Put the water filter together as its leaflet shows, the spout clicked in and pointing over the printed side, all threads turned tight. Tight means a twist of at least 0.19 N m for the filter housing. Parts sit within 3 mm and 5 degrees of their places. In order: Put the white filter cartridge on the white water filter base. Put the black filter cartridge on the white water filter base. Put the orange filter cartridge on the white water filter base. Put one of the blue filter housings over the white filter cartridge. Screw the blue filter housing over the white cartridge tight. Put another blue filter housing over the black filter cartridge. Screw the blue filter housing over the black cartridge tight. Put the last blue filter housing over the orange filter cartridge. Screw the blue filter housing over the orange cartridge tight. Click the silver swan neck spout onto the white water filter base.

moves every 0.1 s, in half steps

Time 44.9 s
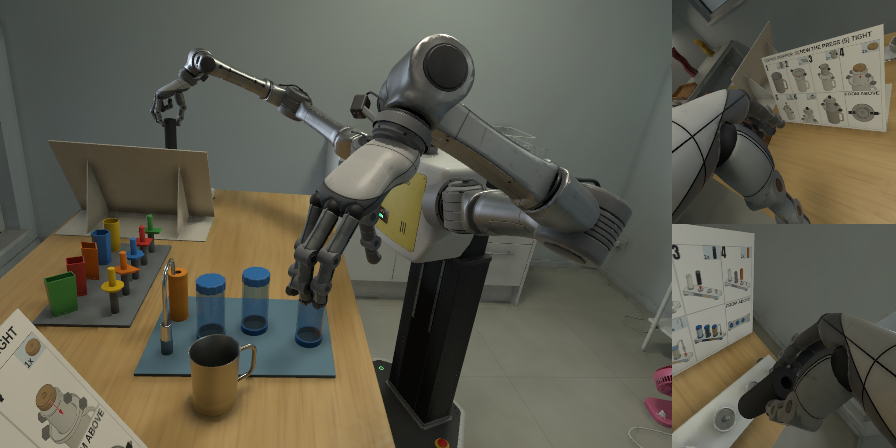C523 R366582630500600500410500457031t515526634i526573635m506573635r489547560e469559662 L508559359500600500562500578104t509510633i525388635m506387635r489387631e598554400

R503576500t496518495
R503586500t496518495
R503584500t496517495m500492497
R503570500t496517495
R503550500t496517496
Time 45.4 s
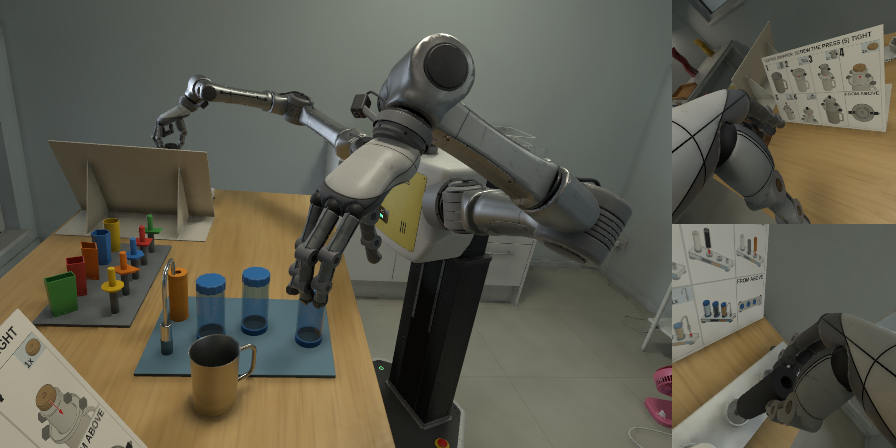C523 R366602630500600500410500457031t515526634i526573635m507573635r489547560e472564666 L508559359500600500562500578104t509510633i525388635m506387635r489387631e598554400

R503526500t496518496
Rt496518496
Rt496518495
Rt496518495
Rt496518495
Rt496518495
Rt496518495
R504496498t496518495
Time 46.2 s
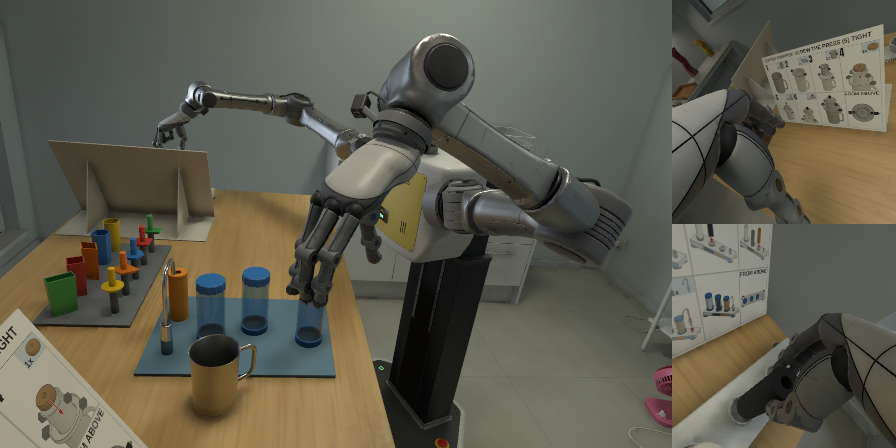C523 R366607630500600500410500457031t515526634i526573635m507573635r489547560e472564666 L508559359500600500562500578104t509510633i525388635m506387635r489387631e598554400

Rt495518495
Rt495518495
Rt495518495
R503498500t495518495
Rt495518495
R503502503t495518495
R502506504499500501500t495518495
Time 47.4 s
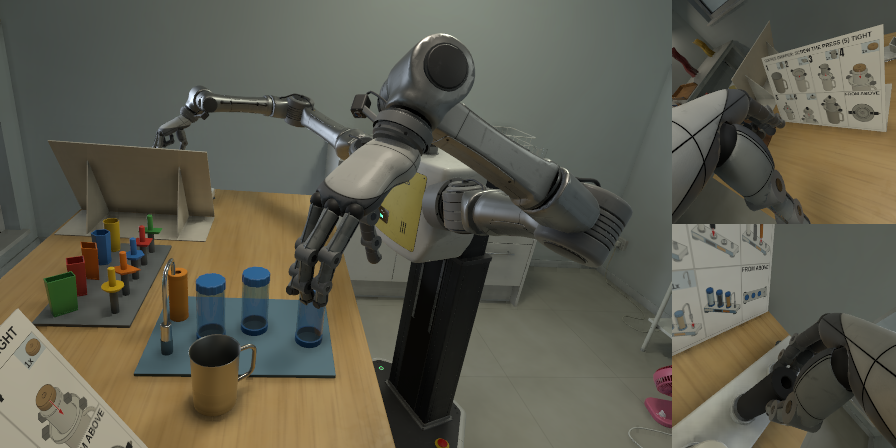C523 R366611630500600499410499457031t515526634i526573635m507573635r489547560e473565667 L508559359500600500562500578104t509510633i525388635m506387635r489387631e598554400

R503508500t495518495
R501508501t495517495
R501508501t495517495
R503508500t495518495
R503508500t495518496
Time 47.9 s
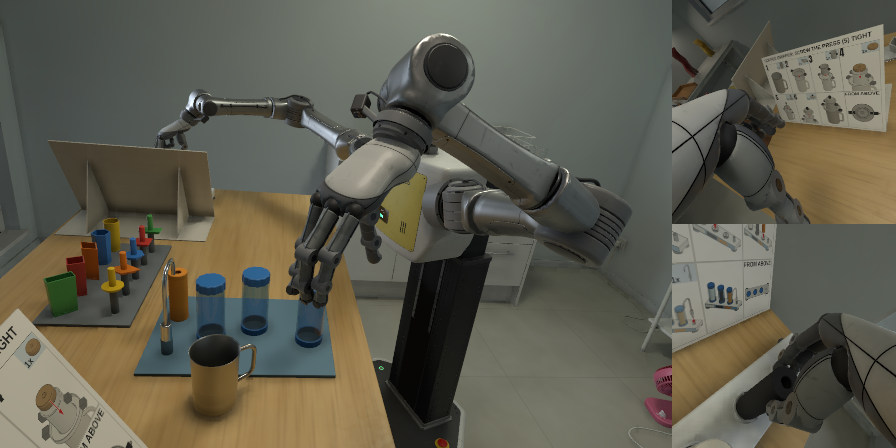C523 R366614630500600499410499457031t515526634i526573635m507573635r489547560e473566667 L508559359500600500562500578104t509510633i525388635m506387635r489387631e598554400

R503508500t495518496
R503508500t495518496
R503508500t495518495
R503508500t495518495
R503508500t495518495
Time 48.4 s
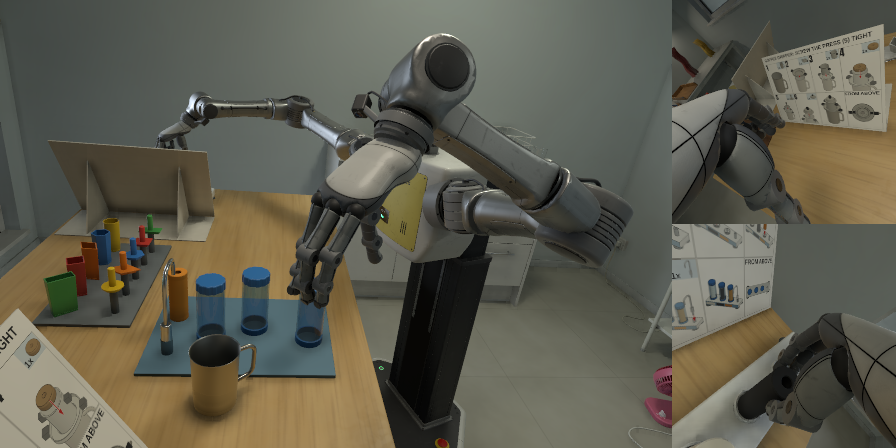C523 R366616630499600499410499457031t515526634i526573635m507573635r489547560e473566667 L508559359500600500562500578104t509510633i525388635m506387635r489387631e598554400

R503508500t495517495
R501498501t495517496
R501498501t495517496i499492498
Rt495518496
Rt495518495
Rt494518495
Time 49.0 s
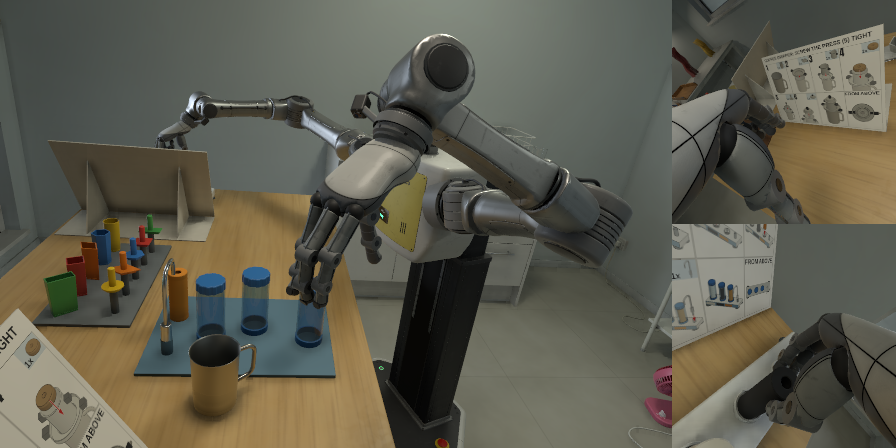C523 R366616630500600499410499457031t514526634i526573635m507573635r489547560e473567667 L508559359500600500562500578104t509510633i525388635m506387635r489387631e598554400

Rt494518495
R503500500t497509498i499496499m500496499
R503500500500498500500t500500501i500499500m500499500
R503500500500496500500t500499500i500501500m500501500
R503500500500496500500
R501500501500496500500t500500499i500501500m500501500
R501498501500496500500t500499500i500501500m500501500
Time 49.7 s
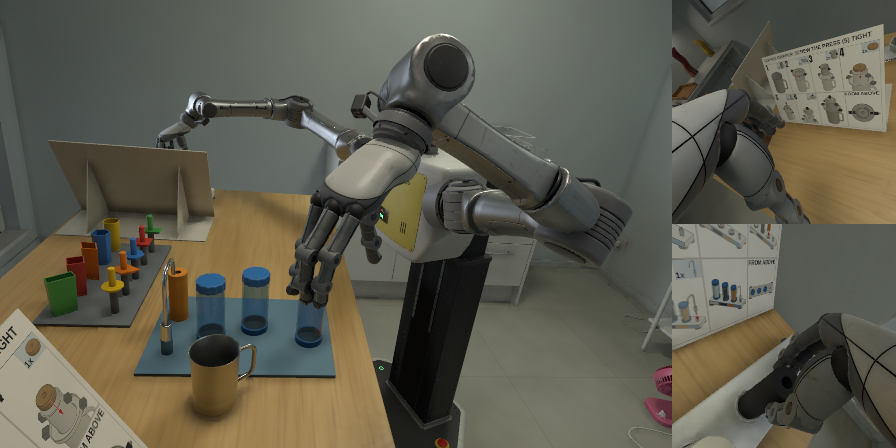C523 R366616630500600500411499454035t514523634i526575635m507575635r489547560e473567667 L508559359500600500562500578104t509510633i525388635m506387635r489387631e598554400

R503484500500500500500t499495500i500506500m500506500
R503462500500506500500t499492500i500510500m500510500r500498505
R505434494501508499500i500509500m500509500r500497507
R509406484r500497507
R515394465500500500500t500499500m500502500r500499505
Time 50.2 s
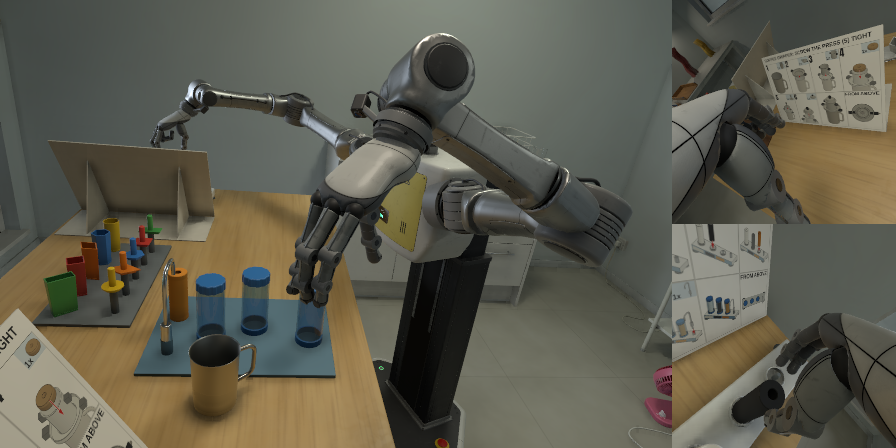C523 R366606629500600500410500457053t513516634i526585635m507585635r489544566e472564666 L508559359500600500562500578104t509510633i525388635m506387635r489387631e598554400

R522396442r500500504
R529406422
R535422406
R539436396e476484470
R542448390e471488466
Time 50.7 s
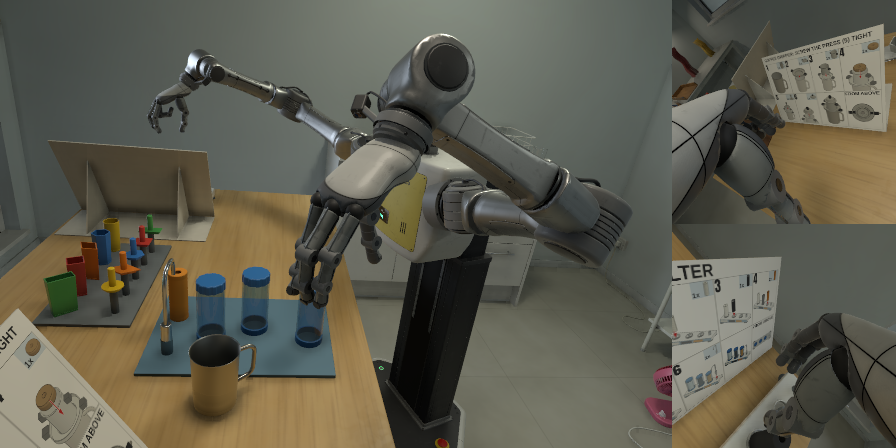C523 R373581609500600500410500457054t513515634i526585635m507586635r489544571e468559661 L508559359500600500562500578104t509510633i525388635m506387635r489387631e598554400

R544456387e469488462
R544466384
R543474383
R543480383499498499500
R545484383
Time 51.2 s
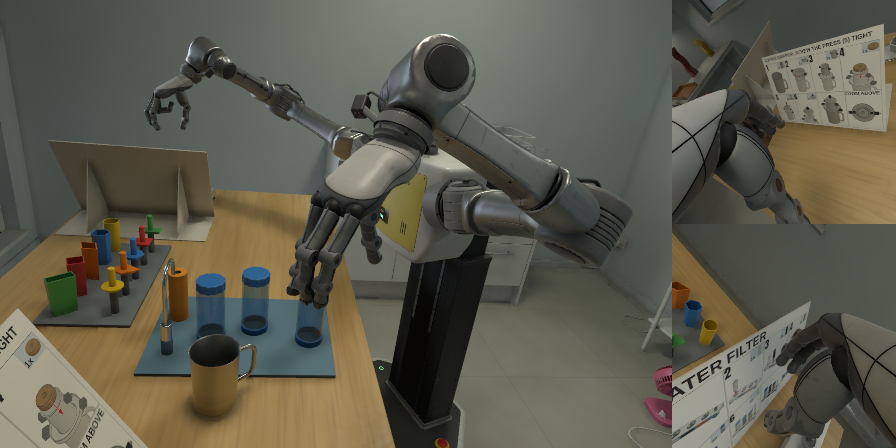C523 R385572577500600500410500457054t513515634i526585635m507586635r489544571e459557649 L508559359500600500562500578104t509510633i525388635m506387635r489387631e598554400

R545486383
R545490380
R545494380e463490421
R547496381e467488417
R545496383e469488408
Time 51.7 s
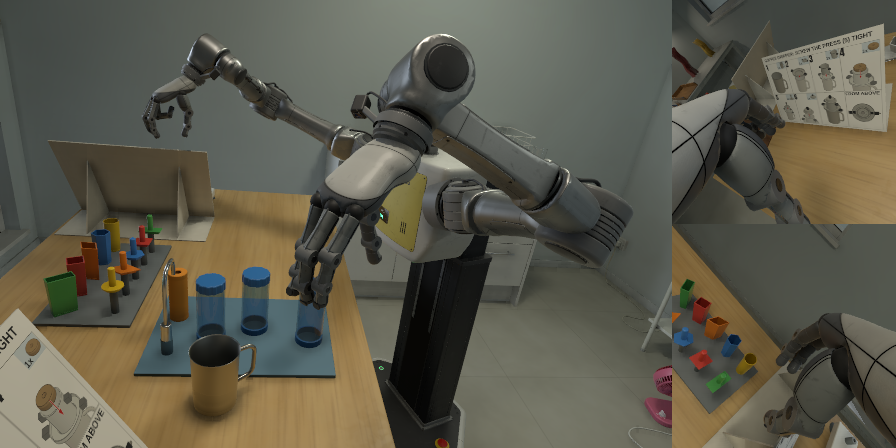C523 R398569540501600500410500456054t513515634i526585635m507586635r489544571e449555629 L508559358500600500562500578104t509510633i525388635m506387635r489387631e598554400

R545500383500498500500
R545502383
R544508384
R544510384
R544514384
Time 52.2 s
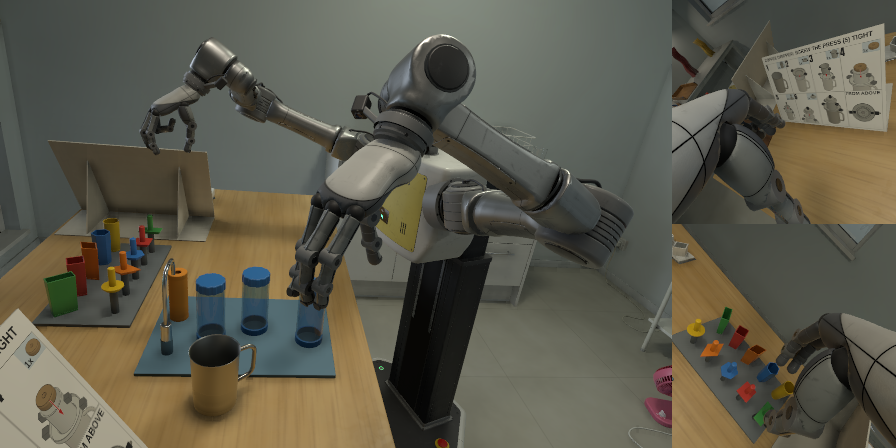C523 R409570510501600500410501456054t513515634i526585635m507586635r489544571e443553601 L508559358500600500562500578104t509510633i525388635m506387635r489387631e598554400

R544518384e501498394
R543524386e508500395
R543532388e512508396
R543542391
R540552394
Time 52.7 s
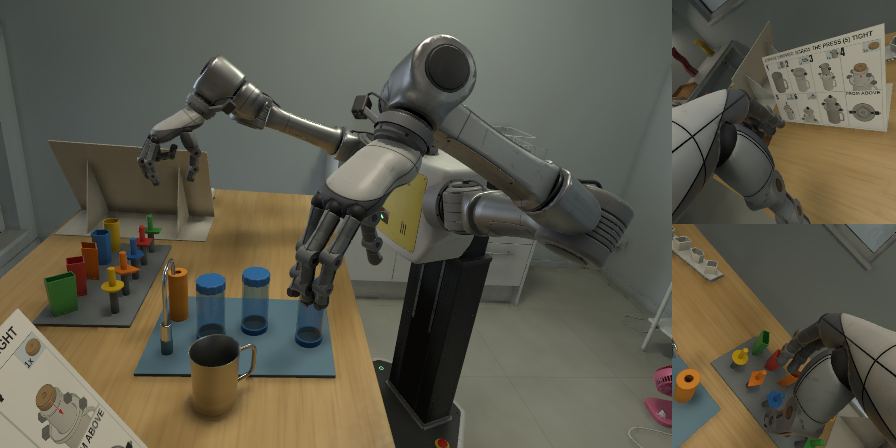C523 R422579474501600501410501456054t513515634i526585635m507586635r489544571e446554572 L508559358500600500562500578104t509510633i525388635m506387635r489387631e598554400

R535566406
R532582419
R525594436e512550444
R516598461
R509586481
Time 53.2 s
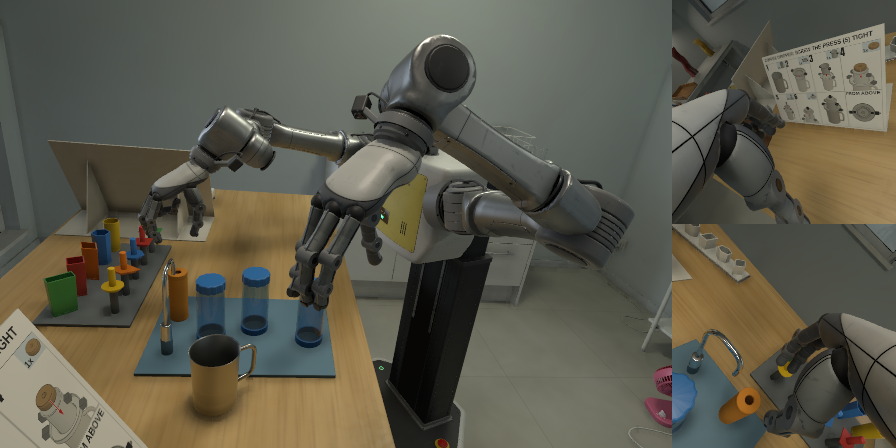C523 R429599453501600501410501456054t513515634i526585635m507586635r489544571e450565554 L508559358500600500562500578104t509510633i525388635m506387635r489387631e598554400

R504566496499498501500
R500540503
R502516504
hold
hold
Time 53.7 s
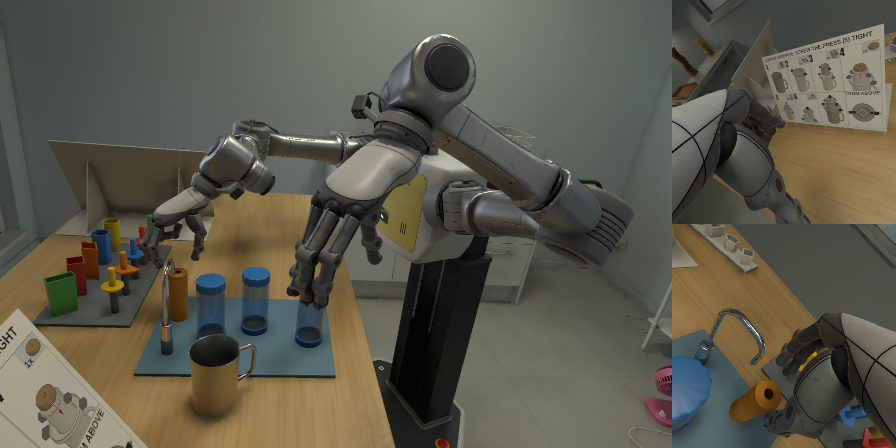C523 R430612451500600500411500455054t513515634i526585635m507586635r489544571e449571553 L508559358500600500562500578104t509510633i525388635m506387635r489387631e598554400

hold
hold
R499498504
R498498506
hold
hold
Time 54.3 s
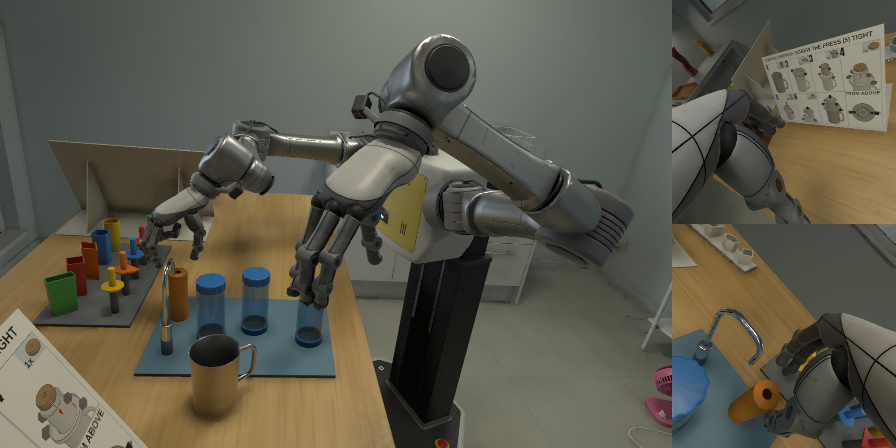C523 R430612452500600500411500455054t513515634i526585635m507586635r489544571e449571554 L508559358500600500562500578104t509510633i525388635m506387635r489387631e598554400

hold
R503520503
R503544503
R503552503e499528499
R502544504
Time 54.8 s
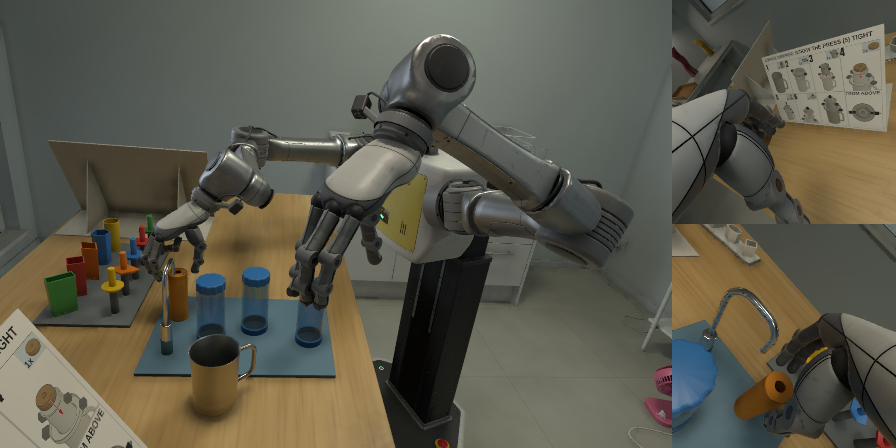C523 R430621452500600500411500455054t513515634i526585635m507586635r489544571e448575554 L508559358500600500562500578104t509510633i525388635m506387635r489387631e598554400

R503524503
hold
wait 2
Rt500502500i499498500m500498500
Rt501505500i499495500m500495500
Ri500495500m500495500
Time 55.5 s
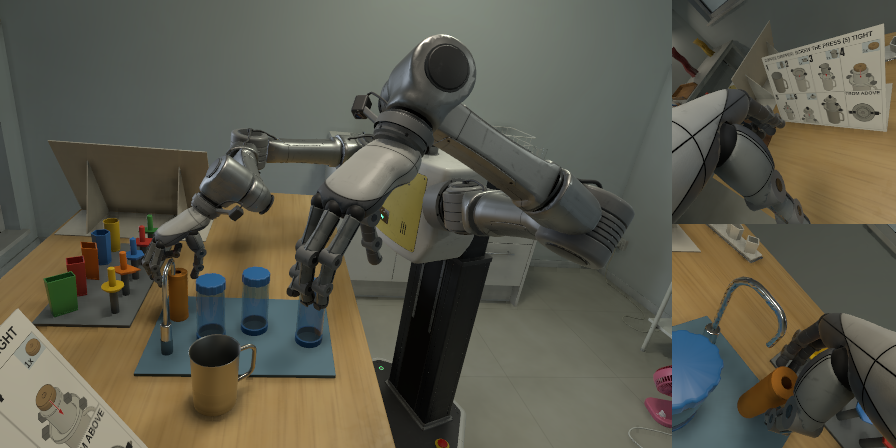C523 R430623452500600500411500455048t513518634i525582635m507582635r489544571e448577554 L508559358500600500562500578104t509510633i525388635m506387635r489387631e598553400

Rt501504500i500495500m500495500
Rt501503500i500495500m500495500
Rt500503500i500495500m500495500
Rt500503500i500495500m500495500
Rt500503500i500496500m500495500
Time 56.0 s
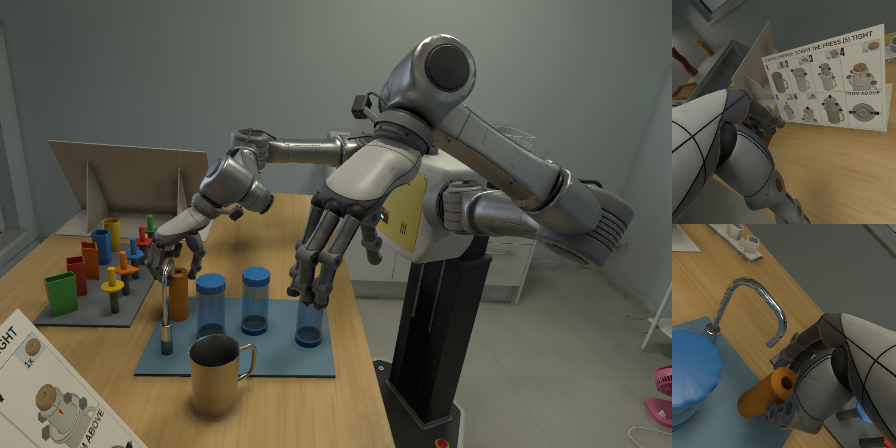C523 R430623452500600500411500455035t514523634i526575635m507575635r489544571e448577554 L508559358500600500562500578104t509510633i525388635m506387635r489387631e598553400

Rt500503500i500495500m500495500
Rt500501500i500499500m500499500
Rt500508499i500498499m500497499r500500499
Rt501515497i499495498m500495497r500500497
R502496504t501519496i499492498m499492497
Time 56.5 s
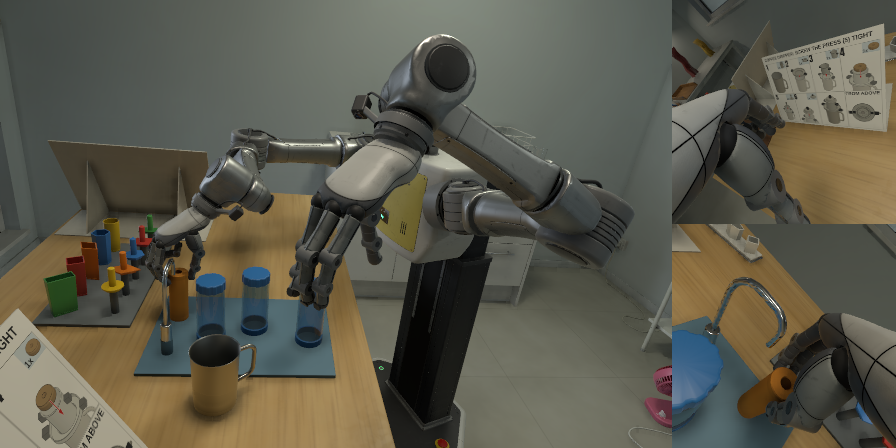C523 R430623452500600500411500455032t514525634i526573635m507573635r489544569e448577554 L508559358500600500562500578104t509510633i525388635m506387635r489387631e598553400

R502476504t501517496r500500497
R500448506497502500500t501518496i499490498m499490497r500500497
R497420513t501517496r500500497
R491400522t501517496r500501497e503444505
R485390535t501518496m500491497r500501497e501438517
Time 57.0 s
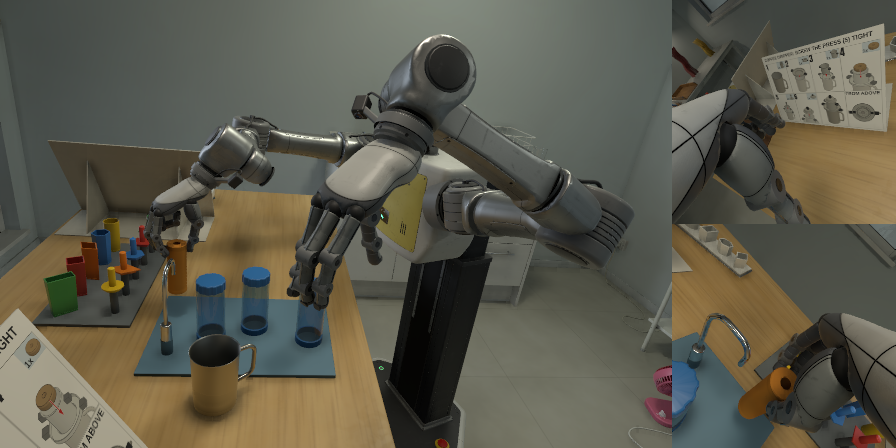C523 R429604455500600499410500456031t514525634i526573635m506572635r489544564e448569556 L508559358500600500562500578104t509510633i525388635m506387635r489387631e598553400

R479388548500502500500t501518496r500501497e499440528
R470394564t501518496r500501497e495446541
R465404576t501518496e493454550
R461414583501502499500t501518496r500501498e493460556
R457422590t501518496r500501499
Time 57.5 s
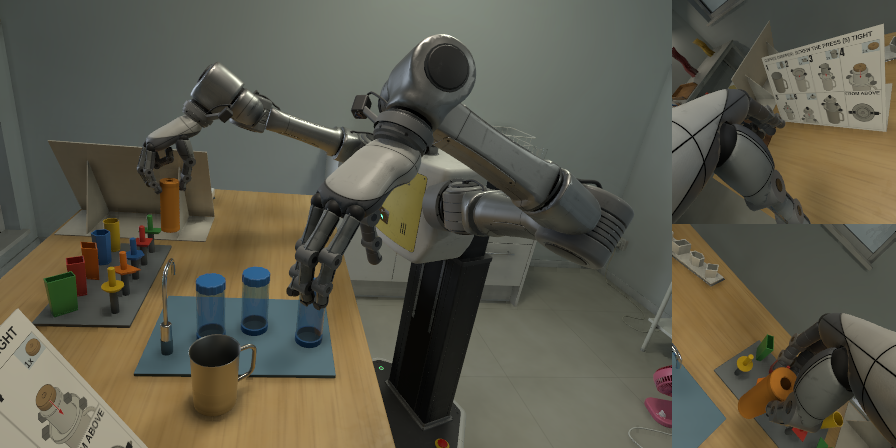C523 R419578474500600499410500457031t514525634i526572635m506572635r489546560e446554570 L508559358500600500562500578104t509510633i525388635m506387635r489387631e598554400

R455432596501502501500t501518496
R454438601501502501500t501518496
R452444602500504500500t501518496
R451450603t501518496e500482572
R451456606501502499500t501518496
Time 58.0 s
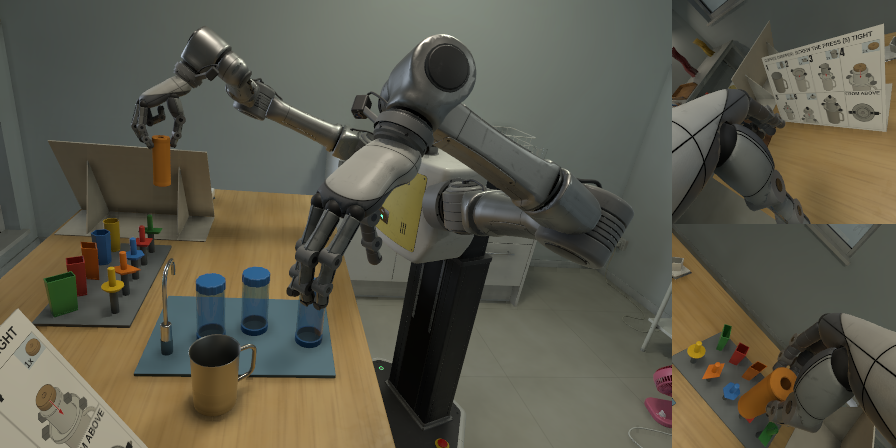C523 R405563501500600499409499459031t514525634i526572635m506572635r489546560e444549591 L508559358500600500562500578104t509510633i525388635m506387635r489387631e598554400

R450458608t500518495
R448462609500502500500t500518495
R447466611500504500500t500518495m500492497
R449470612t500518496
R449472612501502501500t500518496e512494556
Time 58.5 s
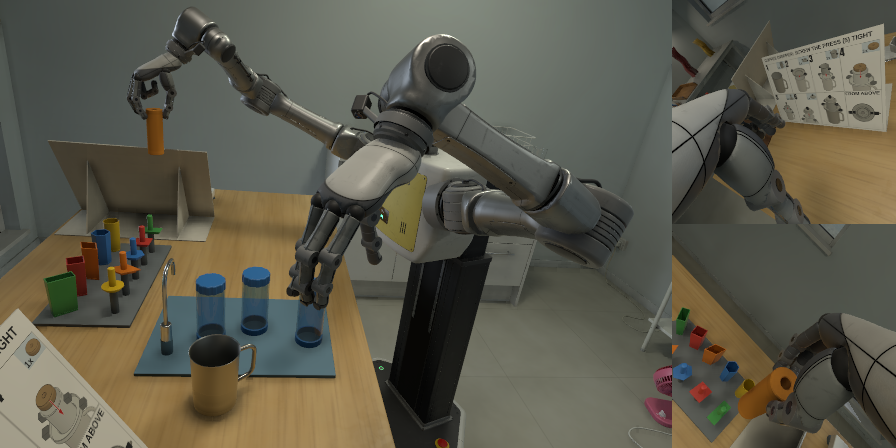C523 R392555528500600499408500461031t514525634i526572635m507572635r489546560e446548611 L508559358500600500562500578104t509510633i525388635m506387635r489387631e598554400

R447476611501504501500t500518496e514496553
R447476611t500518496e512496543
R447480614500502500500t500518496
R449484612500502500500t500518495
R447490614500504500500t500518495
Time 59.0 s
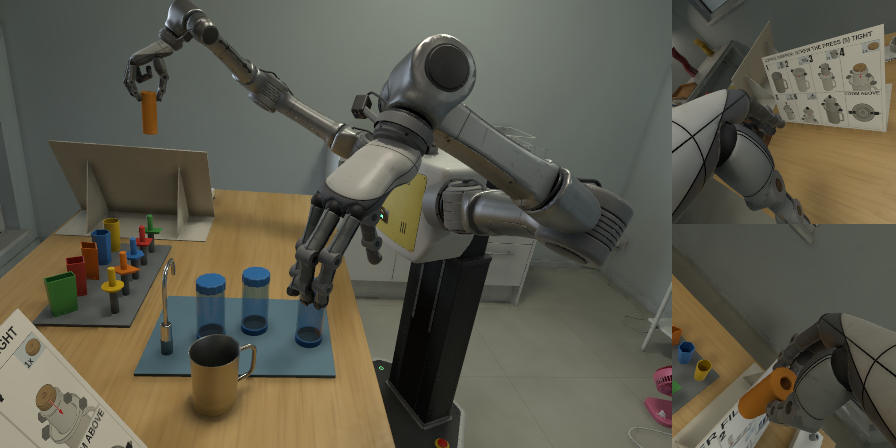C523 R376549562501600499407500463031t514525634i526572635m507572635r489546560e450547625 L508559359500600500562500578104t509510633i525388635m506387635r489387631e598554400

R447494614t500518495
R449500612t500518496
R447506611501502501500t500518496e506502514
R447514611501504501500t500518496e503502508
R448522609t500518496e500508503
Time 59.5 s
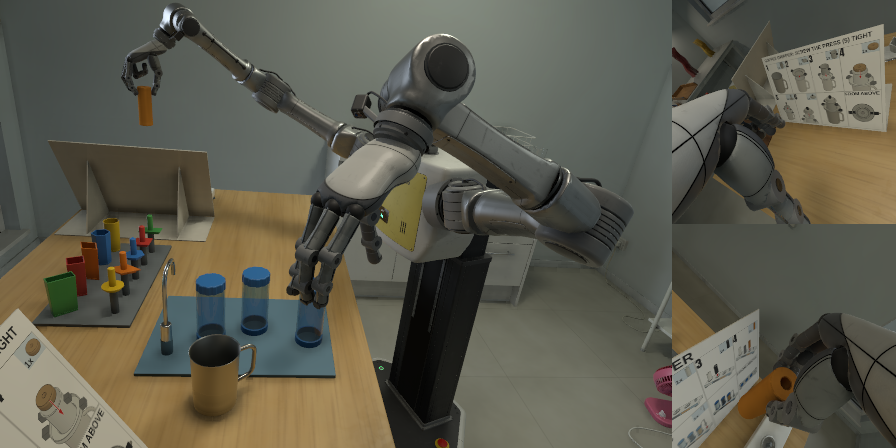C523 R361551592501600499406501465031t514525634i526572635m507572635r489546560e452548630 L508559359500600500562500578104t509510633i525388635m506387635r489387631e598553400

R451536606500502503500t500518496e496512502
R452548602500504503500t500518496
R456562595t500518496
R461576583501502501500t500518495
R467590570501502501500t500518495
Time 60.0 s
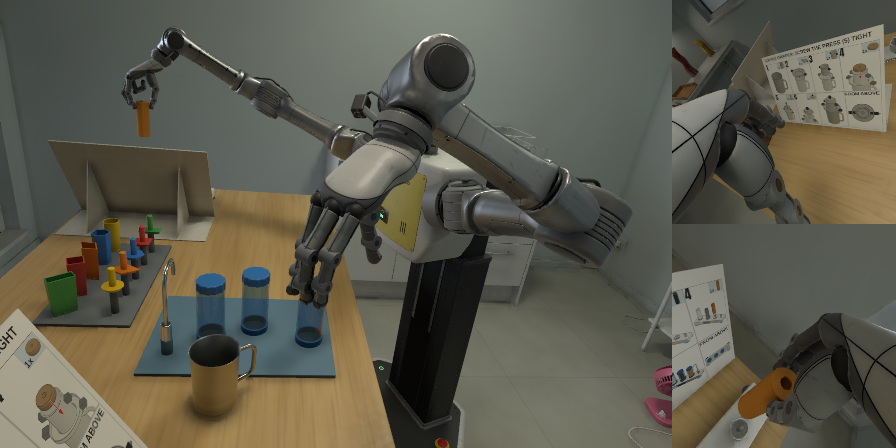C523 R348568618501600499406500467031t514525634i526572635m507572635r489546560e450553631 L508559359500600500562500578104t509510633i525388635m506387635r489387631e598554400

R472602558501502501500t500518496
R481610545501502501500t500518496
R488614532t500518496e506554538
R493608520500502500500t500518496
R499596510t500518496
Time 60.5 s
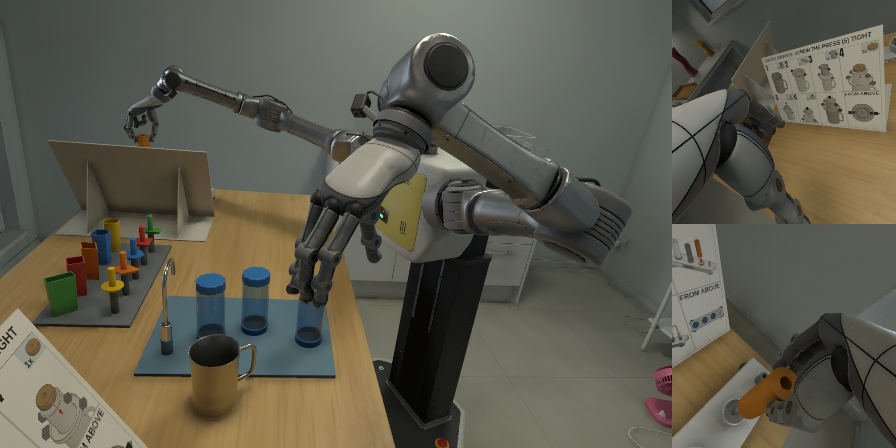C523 R343596628501600500405501468031t514525634i526572635m507572635r489546560e451567640 L508559359500600500562500578104t509510633i525388635m506387635r489387631e598554400

R501574501499502501500t500518496
R503550500t500518495
R506522500t500518495
R506504500t500518496
Rt500518496
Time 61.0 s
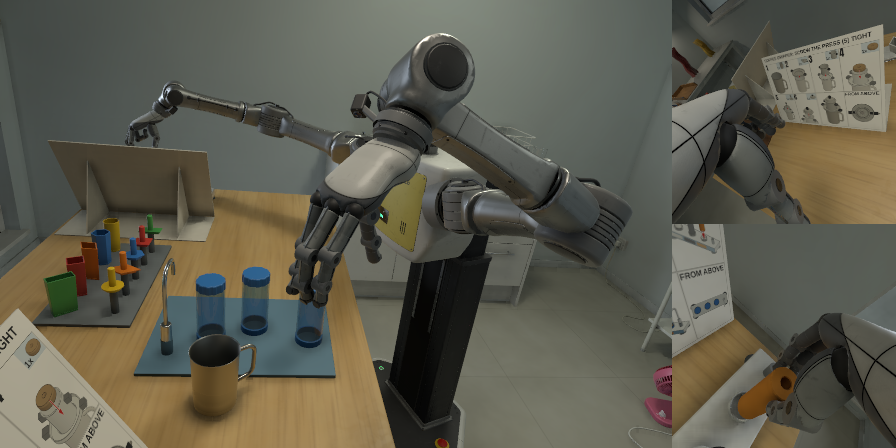C523 R343609628500600499405500469031t514525634i526572635m507572635r489546560e453573645 L508559359500600500562500578104t509510633i525388635m506387635r489387631e598554400

Rt499518496
Rt499518496
Rt499518496
Rt499518495
R505496497t499518495
Rt499518496
Rt499518496
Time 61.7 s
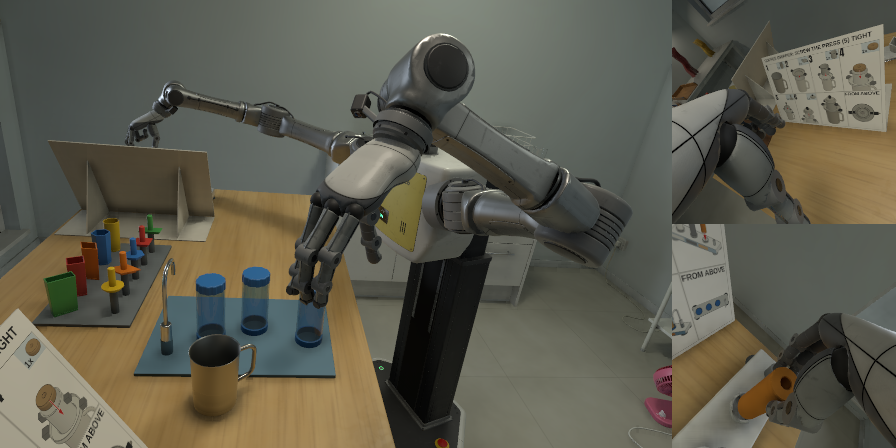C523 R343608627500600499405500469031t514525634i526572635m507572635r489546560e453573645 L508559359500600500562500578104t509510633i525388635m506387635r489387631e598554400

Rt499518496
R503498500t499518496
R500498500t499518496
R496498499500500497500t499518495
R496502496t499518495
R498506496t499518495
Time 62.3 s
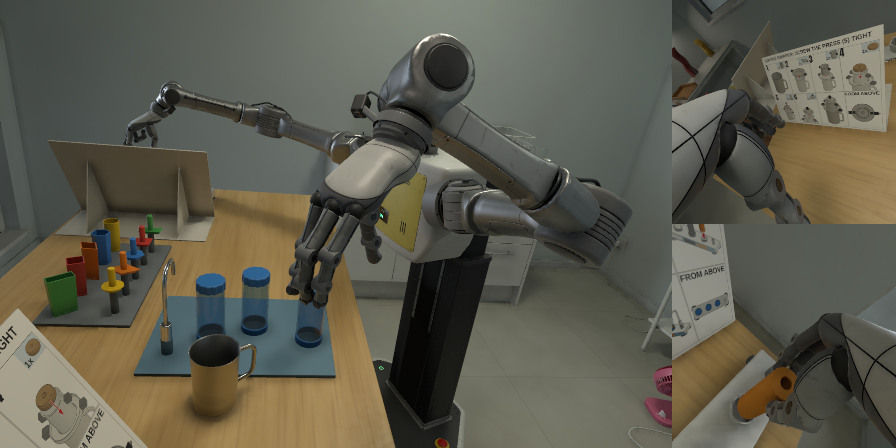C523 R342609627502600499405501469031t514525634i526572635m507572635r489546560e451573642 L508559359500600500562500578104t509510633i525388635m506387635r489387631e598554400

R501508501500500500500t499518496
R504508501t499518496
R504508501t499518496
R503508500t499518496
R503508500t499518496
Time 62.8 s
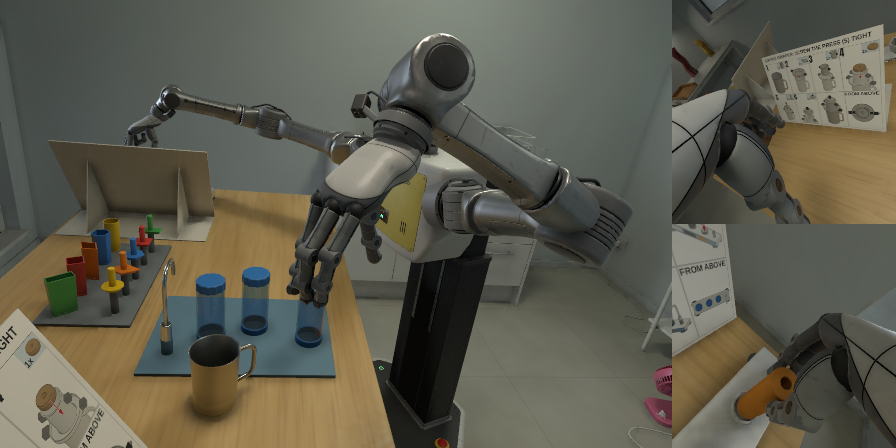C523 R342612627502600499405501469031t514525634i526572635m507572635r489546560e451575643 L508559359500600500562500578104t509510633i525388635m506387635r489387631e598554400

R503508500t499518496
R504508501t499518496
R503508500t499518495
R503508500t499518495
R504508498t499518495
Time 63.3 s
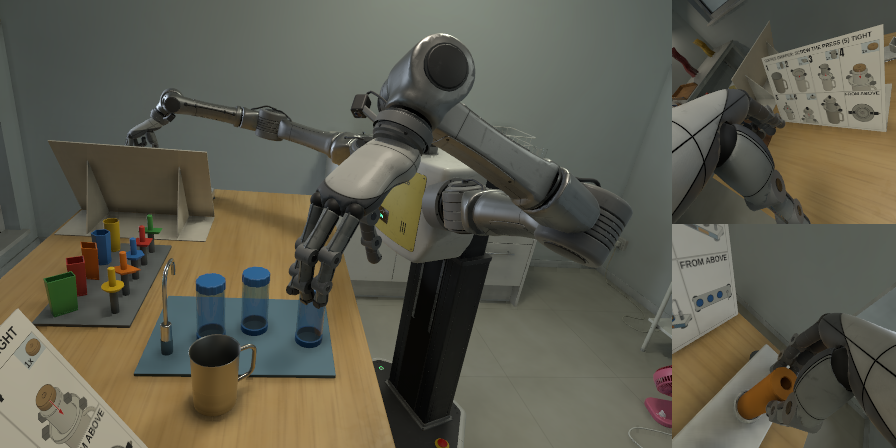C523 R342615627502600499405502469031t514525634i526572635m507572635r489546560e451576643 L508559359500600500562500578104t509510633i525388635m506387635r489387631e598554400

R503508500t499518496
R504508501t499518496
R504510501t499518496
Rt499518496
R501500501500500500500t499518496m500493498
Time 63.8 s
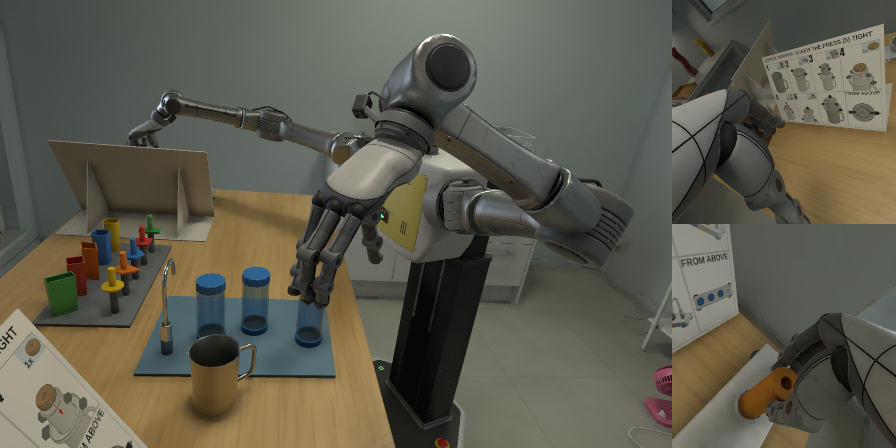C523 R342616627501600499405501469031t514525634i526572635m507572635r489546560e451577644 L508559359500600500562500578104t509510633i525388635m506387635r489387631e598554400

Rt499518496
Rt499518496
Rt499518496
Rt499518496
Rt499518496
Rt499517496m500493498
Rt499508499i499496499m500497499
R503502500499498499500t500499500i500501500m499500500
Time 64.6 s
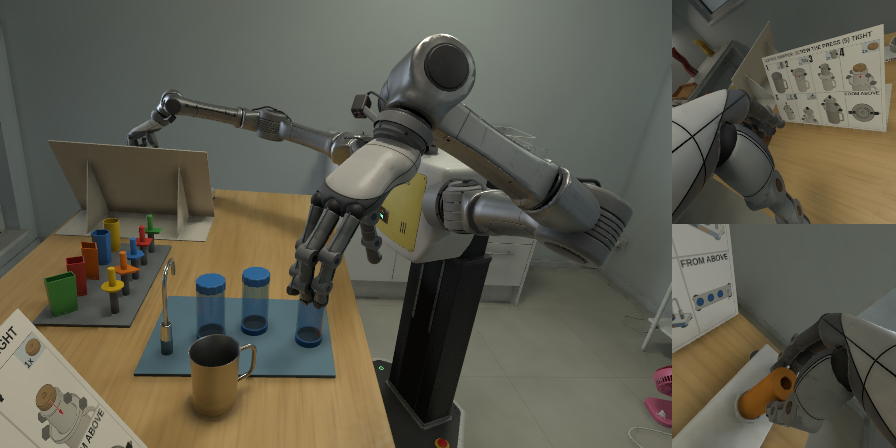C523 R342616627501600499405501469032t514525634i526572635m507572635r489546560e452577644 L508559359500600500562500578104t509510633i525388635m506387635r489387631e598554400

R503502500499496499500m500501500
R503502500500496500500i500501500m500501500
R503500500500496500500t500499500i500501500m500501500
R504496501500496500500t500499500i500502500m500502500
R504480501500500500500t499495500i500506500m500506500r500499502
